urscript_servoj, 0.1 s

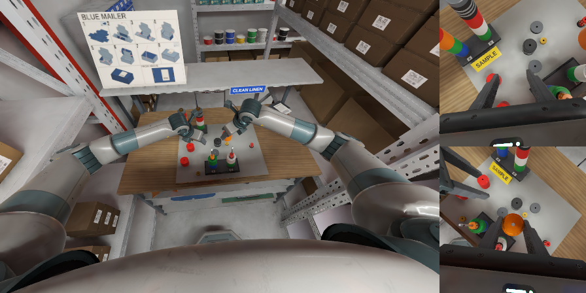R joints 53 33 -65 112 -132 82 33, 624 -89 209, 35 24 -90, 57 -82 0, 49. L joints 57 29 -77 101 -136 72 43, 652 69 144, 37 -20 -91, -46 -89 0, 66. Torso joints 923. Base. Head -5 54. Camera 130 -7 798, 58 -5 -81, -9 -100 0
servoj([0.9237, 0.5751, -1.1262, 1.9467, -2.3020, 1.4324, 0.5730]) # right
rq_move(158) # right
servoj([0.9909, 0.5129, -1.3474, 1.7646, -2.3667, 1.2581, 0.7518]) # left
rq_move(123) # left
set_torso([0.923])
set_base([0.000, 0.000, 0.0000])
set_head([-0.0871, 0.9421])

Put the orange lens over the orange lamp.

servoj([0.9678, 0.5281, -1.1209, 2.0308, -2.2679, 1.5378, 0.6454]) # right
rq_move(168) # right
servoj([0.9359, 0.5411, -1.3391, 1.6462, -2.4072, 1.1538, 0.7342]) # left
set_base([0.000, 0.000, 0.0003])
